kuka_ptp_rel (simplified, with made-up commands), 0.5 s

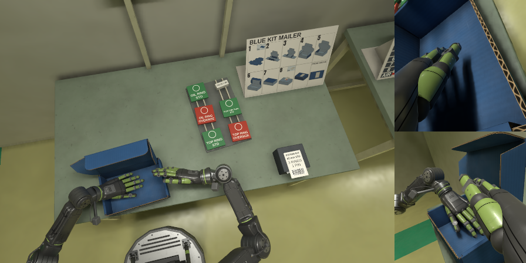R joints 16 49 -10 101 127 -75 -14, 375 -182 937, -45 76 -47, 71 63 32, 29, tips 56 104 74, 27 144 97, 5 153 102, -18 145 98, -40 123 85. L joints 36 26 -41 104 61 -79 -28, 436 48 790, 3 1 -100, -23 97 1, 29, tips 56 -104 75, 27 -141 99, 6 -154 101, -18 -143 100, -40 -123 85. Torso joints 357. Base. Camera 252 -264 1945, 33 -7 -94, -21 -98 0

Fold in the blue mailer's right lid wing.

R: PTP_REL {A1 -7.78, A2 -0.10, A3 7.53, A4 8.56, A5 -13.64, A6 4.19, A7 -32.68}
L: PTP_REL {A1 0.26, A2 0.37, A3 1.31, A4 1.48, A5 1.27, A6 0.12, A7 0.40}
L: GRIP(10.1)
L: SET_index({index_x 0.9, index_y -3.8, index_z -4.2})
L: SET_middle({middle_x -1.4, middle_y 0.0, middle_z 0.0})
L: SET_ring({ring_x 0.5, ring_y -1.6, ring_z -2.3})
